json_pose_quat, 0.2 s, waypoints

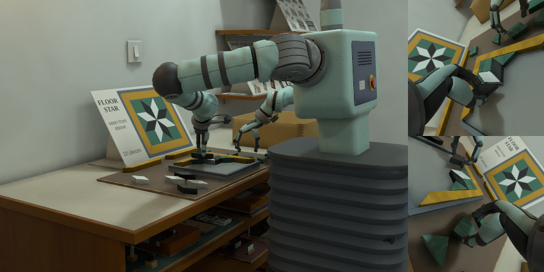R 389 -181 52, 0 0 -100, 91 41 0, 47, tips 13 9 105, 20 69 105, 5 69 105. L 454 21 68, 0 0 -100, -69 72 0, 27, tips 13 -20 104, 20 -59 105, 6 -59 105. Base. Camera -440 1390 423, 54 -83 -18, -84 -54 0
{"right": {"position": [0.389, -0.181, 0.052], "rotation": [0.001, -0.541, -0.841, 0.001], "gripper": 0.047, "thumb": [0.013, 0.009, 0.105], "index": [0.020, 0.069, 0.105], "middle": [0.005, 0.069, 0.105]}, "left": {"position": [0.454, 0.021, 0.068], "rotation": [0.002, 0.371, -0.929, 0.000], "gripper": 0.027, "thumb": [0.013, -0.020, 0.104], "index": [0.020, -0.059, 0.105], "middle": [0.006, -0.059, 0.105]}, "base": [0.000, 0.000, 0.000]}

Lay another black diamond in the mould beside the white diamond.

{"right": {"position": [0.389, -0.179, 0.052], "middle": [0.005, 0.070, 0.105]}, "left": {"position": [0.454, 0.014, 0.066], "rotation": [0.001, 0.374, -0.927, 0.002], "gripper": 0.013, "thumb": [0.013, -0.029, 0.102], "index": [0.019, -0.053, 0.104], "middle": [0.005, -0.055, 0.103]}, "base": [0.000, -0.001, -0.001]}
